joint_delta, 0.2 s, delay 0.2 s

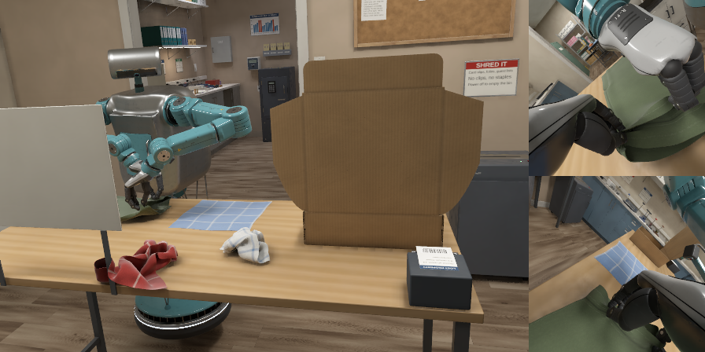R joints 85 -18 -93 78 86 -53 -17, 300 252 54, 0 0 -100, -33 94 0, 0, tips 18 44 122, 22 58 126, 5 53 123. L joints 70 85 -76 120 101 -46 -36, 408 303 55, 0 -1 -100, -48 87 0, 0, tips 17 -43 122, 22 -56 126, 5 -52 124. Torso joints 255. Base. Camera 1342 1501 536, -78 -56 -27, -56 82 -7

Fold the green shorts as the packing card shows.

R449474493444469500471500t502530483i497473487m500492495 L453508475469546576405500t503469483i497525488m500510495 B500500500
